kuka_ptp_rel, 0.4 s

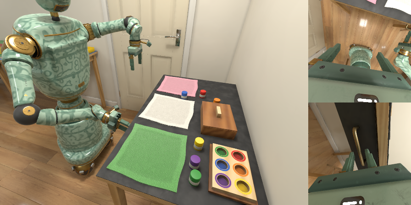R joints 49 39 -79 95 -19 -67 32, 611 -204 724, 96 -1 -28, 28 0 96, 32. L joints 115 32 -96 99 135 -108 101, 517 132 952, 0 0 -100, 0 -100 0, 110. Torso joints 228. Base. Camera 907 -728 1298, -24 79 -56, 95 30 1

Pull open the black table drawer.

R: PTP_REL {A1 1.53, A2 -0.85, A3 -1.25, A4 -2.30, A5 0.02, A6 0.95, A7 0.94}
